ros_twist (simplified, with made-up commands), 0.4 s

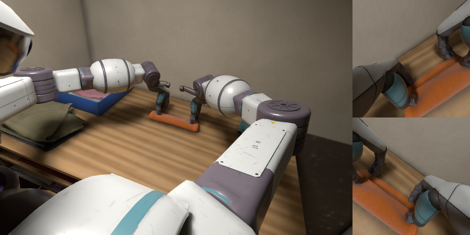R 904 -63 39, -19 4 -98, 98 13 -18, 32, tips 21 32 153, 30 84 154, 5 84 154. L 898 120 40, -18 -5 -98, -98 5 18, 33, tips 21 -32 153, 30 -85 155, 6 -85 155. Base. Camera 19 -249 683, 77 24 -58, 36 -93 9

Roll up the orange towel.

right_twist: {linear: {x: 0.000, y: 0.000, z: 0.000}, angular: {x: 0.00, y: 0.00, z: 0.00}}
right_gripper: {position: 0.041}
right_thumb: {thumb_x: 0.000, thumb_y: -0.012, thumb_z: 0.000}
right_index: {index_x: 0.000, index_y: 0.008, index_z: -0.002}
right_middle: {middle_x: 0.000, middle_y: 0.008, middle_z: 0.001}
left_twist: {linear: {x: 0.006, y: 0.000, z: 0.044}, angular: {x: 0.02, y: -0.30, z: -0.04}}
left_gripper: {position: 0.040}
left_thumb: {thumb_x: 0.000, thumb_y: 0.010, thumb_z: 0.000}
left_index: {index_x: 0.000, index_y: -0.010, index_z: 0.000}
left_middle: {middle_x: 0.000, middle_y: -0.008, middle_z: 0.000}
cmd_vel: {linear: {x: 0.000, y: 0.000}, angular: {z: 0.000}}
